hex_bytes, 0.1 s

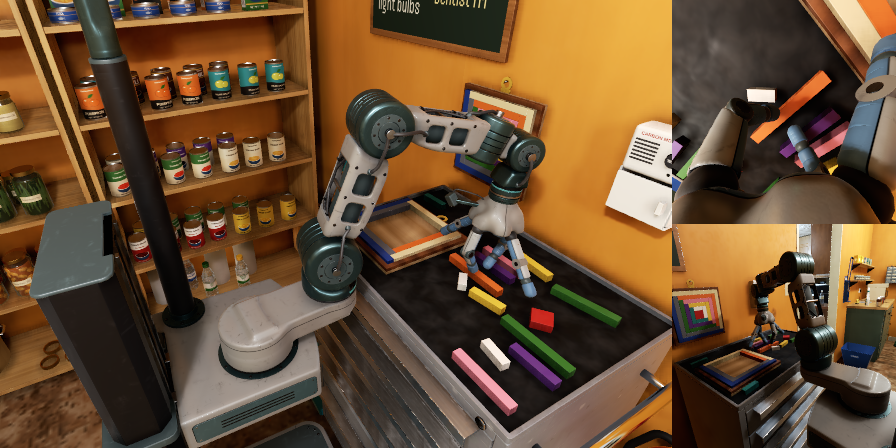R 305 568 721, -13 99 -6, 87 14 47, 23, tips 0 -21 157, 124 0 138, 0 21 158, -124 0 138. Base. Camera 1567, -1 54 84, 100 2 0

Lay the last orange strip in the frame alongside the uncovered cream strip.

8008038347FA7F27F5DB3800800800800800800800800800800800800800800800
